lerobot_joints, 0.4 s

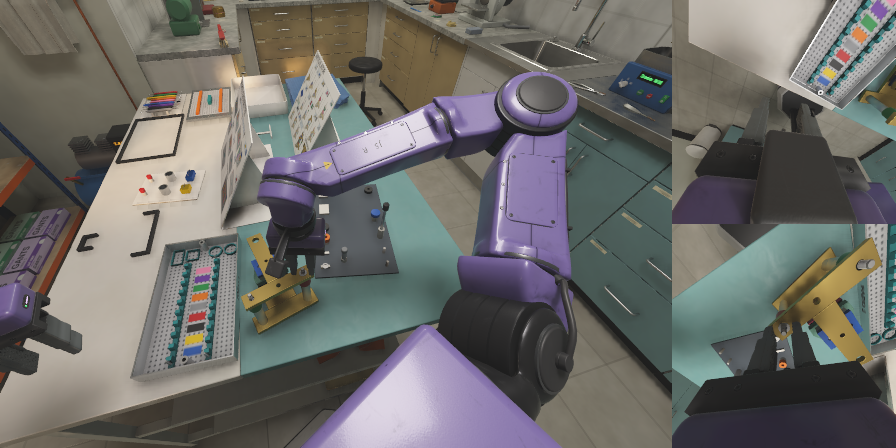R joints 136 55 53 131 83 91 -100, 374 -184 143, 0 0 -100, 66 75 0, 24. L joints 141 43 49 111 -30 -93 70, 454 187 201, 0 0 -100, -16 -99 0, 42. Torso joints 737. Base. Head -40 49. Camera 110 -50 600, 51 -42 -75, -64 -77 0
{"right_j1.pos": 135.6, "right_j2.pos": 55.0, "right_j3.pos": 52.6, "right_j4.pos": 131.4, "right_j5.pos": 83.1, "right_j6.pos": 90.9, "right_j7.pos": -100.3, "right_grip.pos": 26, "left_j1.pos": 140.9, "left_j2.pos": 43.3, "left_j3.pos": 49.2, "left_j4.pos": 111.2, "left_j5.pos": -29.8, "left_j6.pos": -92.9, "left_j7.pos": 70.0, "left_grip.pos": 44, "t1.pos": 736.9, "forward.pos": 0.0, "left.pos": 0.0, "turn_left.pos": 0.0, "pan.pos": -40.0, "tilt.pos": 48.7}

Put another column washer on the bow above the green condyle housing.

{"right_j1.pos": 136.7, "right_j2.pos": 60.2, "right_j3.pos": 48.9, "right_j4.pos": 128.7, "right_j5.pos": 79.8, "right_j6.pos": 93.4, "right_j7.pos": -79.8, "right_grip.pos": 26, "left_j1.pos": 140.8, "left_j2.pos": 43.2, "left_j3.pos": 49.2, "left_j4.pos": 111.1, "left_j5.pos": -29.8, "left_j6.pos": -92.9, "left_j7.pos": 70.0, "left_grip.pos": 44, "t1.pos": 736.9, "forward.pos": 0.0, "left.pos": 0.1, "turn_left.pos": 0.0, "pan.pos": -39.9, "tilt.pos": 48.7}
